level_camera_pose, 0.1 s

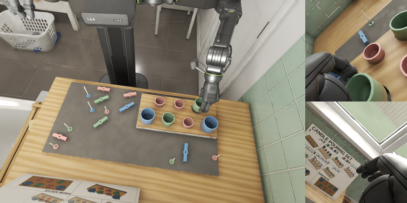R -191 206 324, -5 99 -10, -21 -11 -97, 81, tips 13 -10 103, 18 89 104, 3 90 105, -11 90 102, -24 88 86. L 241 630 345, 0 100 0, 5 0 100, 43, tips 13 -11 105, 19 -67 105, 5 -65 105, -8 -36 47, -18 -35 42. Base. Camera 713, 5 87 48, 100 -6 0
R452551331495599490479489403081t500500500i500500500m500500500r500500500l500500500 L560658336500600500505500600043t500500500i500500500m500500500r500500500l500500500 B500500500

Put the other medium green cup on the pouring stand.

L560659336500600500505500600028t503466490i498518496m499517495r500499500
